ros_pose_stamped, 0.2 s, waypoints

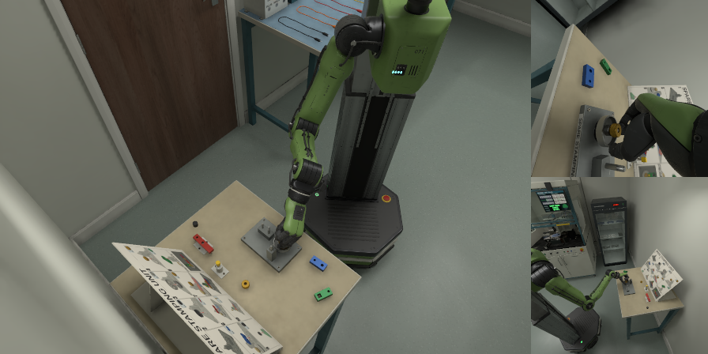R 561 -349 62, 12 -55 -83, 98 21 0, 14, tips 16 27 125, 15 69 126, 6 44 74, -10 40 66. Camera 1113 -321 1075, -61 -7 -79, -9 100 -2
pose: {position: {x: 0.5613, y: -0.3486, z: 0.0617}, orientation: {x: 0.599, y: 0.745, z: -0.183, w: 0.229}}
gripper: {position: 0.0142}
thumb: {thumb_x: 0.0156, thumb_y: 0.0273, thumb_z: 0.1246}
index: {index_x: 0.0154, index_y: 0.0693, index_z: 0.1260}
middle: {middle_x: 0.0061, middle_y: 0.0436, middle_z: 0.0740}
ring: {ring_x: -0.0101, ring_y: 0.0402, ring_z: 0.0657}

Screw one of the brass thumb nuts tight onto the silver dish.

pose: {position: {x: 0.5679, y: -0.3475, z: 0.0665}, orientation: {x: 0.597, y: 0.747, z: -0.182, w: 0.229}}
gripper: {position: 0.0135}
thumb: {thumb_x: 0.0147, thumb_y: 0.0266, thumb_z: 0.1244}
index: {index_x: 0.0146, index_y: 0.0659, index_z: 0.1255}
middle: {middle_x: 0.0066, middle_y: 0.0438, middle_z: 0.0744}
ring: {ring_x: -0.0100, ring_y: 0.0401, ring_z: 0.0651}
